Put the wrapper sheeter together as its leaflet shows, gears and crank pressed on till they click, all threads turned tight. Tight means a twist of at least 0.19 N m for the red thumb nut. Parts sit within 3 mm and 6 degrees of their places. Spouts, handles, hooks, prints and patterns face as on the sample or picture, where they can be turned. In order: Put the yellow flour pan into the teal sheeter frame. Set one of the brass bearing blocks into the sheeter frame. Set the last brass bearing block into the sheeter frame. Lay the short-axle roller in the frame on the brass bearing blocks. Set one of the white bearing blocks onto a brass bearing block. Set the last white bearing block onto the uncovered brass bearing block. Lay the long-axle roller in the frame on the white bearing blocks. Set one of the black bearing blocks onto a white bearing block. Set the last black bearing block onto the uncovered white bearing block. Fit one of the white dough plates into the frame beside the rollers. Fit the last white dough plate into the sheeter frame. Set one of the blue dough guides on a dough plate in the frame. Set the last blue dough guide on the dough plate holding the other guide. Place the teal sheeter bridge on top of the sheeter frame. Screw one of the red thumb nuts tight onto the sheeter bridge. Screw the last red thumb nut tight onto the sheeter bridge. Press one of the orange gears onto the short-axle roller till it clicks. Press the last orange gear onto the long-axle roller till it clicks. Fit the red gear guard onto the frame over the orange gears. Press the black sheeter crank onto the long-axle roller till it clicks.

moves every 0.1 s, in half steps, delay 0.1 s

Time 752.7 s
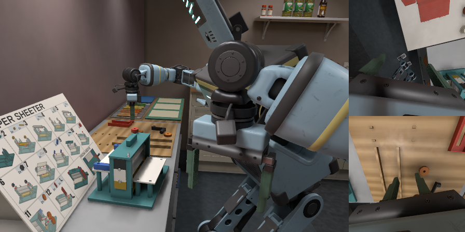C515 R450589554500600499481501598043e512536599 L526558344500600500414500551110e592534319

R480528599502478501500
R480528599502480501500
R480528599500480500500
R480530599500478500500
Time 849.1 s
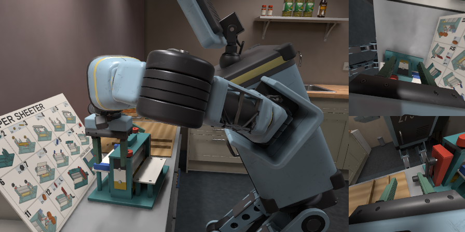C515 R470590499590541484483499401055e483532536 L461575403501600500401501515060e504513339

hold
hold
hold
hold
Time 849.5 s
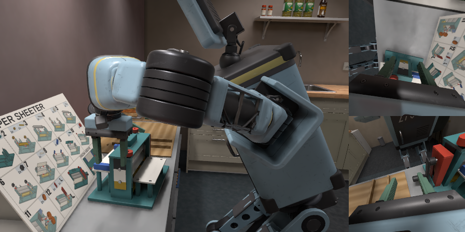C515 R470590499590541484483500401055e483532536 L461575403501600500401501515060e504513339

hold
hold
hold
hold
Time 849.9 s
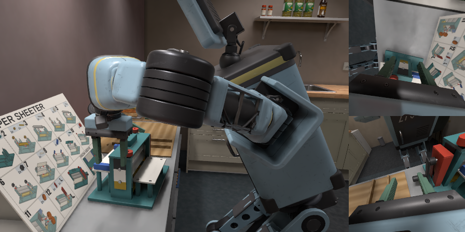C515 R470590499590541484483500401055e483532536 L461575403501600500401501515060e504513339

done
